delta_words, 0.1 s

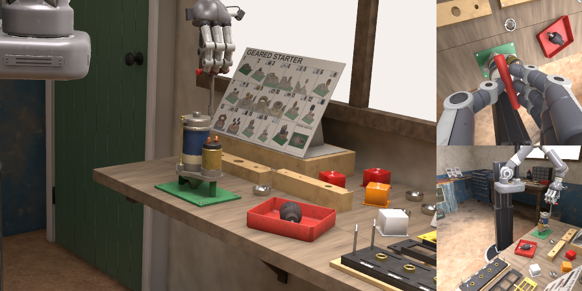R -2 246 1902, 11 97 -23, 38 -25 -89, 11, tips 0 -18 176, 30 7 175, 0 16 178, -30 26 181. Base. Camera 1382, 1 23 97, 100 -5 0

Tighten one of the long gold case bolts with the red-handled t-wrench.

R right 1 cw 15 close 11t500526488i500498499m500485494r500469488 B500500500
